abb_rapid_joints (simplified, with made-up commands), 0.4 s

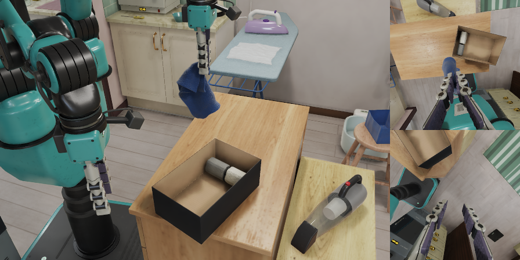R joints 36 12 124 1 90 -57, 390 -441 257, 0 1 -100, 35 -94 -1, 40. L joints -25 16 108 -1 90 21, 499 -34 332, 1 1 -100, -6 -100 -1, 6. Torso joints 166. Camera 670 -848 715, -20 80 -57, 98 22 -4
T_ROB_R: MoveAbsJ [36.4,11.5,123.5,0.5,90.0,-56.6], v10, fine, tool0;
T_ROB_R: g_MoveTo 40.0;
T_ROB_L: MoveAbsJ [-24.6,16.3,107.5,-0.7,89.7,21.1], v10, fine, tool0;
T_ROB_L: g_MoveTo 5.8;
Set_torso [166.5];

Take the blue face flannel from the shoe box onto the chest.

T_ROB_L: MoveAbsJ [-12.8,11.3,109.5,0.2,89.6,11.8], v300, fine, tool0;
T_ROB_L: g_MoveTo 4.9;
